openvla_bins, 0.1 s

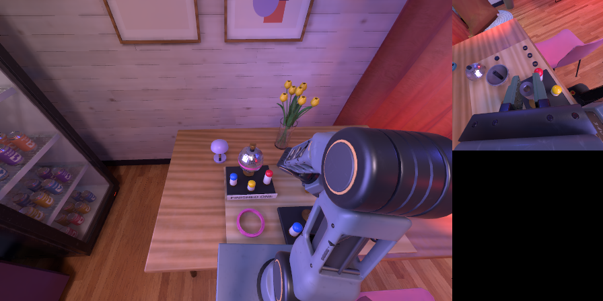R 363 135 567, 83 53 18, -30 69 -66, 21. Base. Camera 776, 0 -68 -73

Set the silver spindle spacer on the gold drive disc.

128 128 129 128 128 128 26 128 128 128
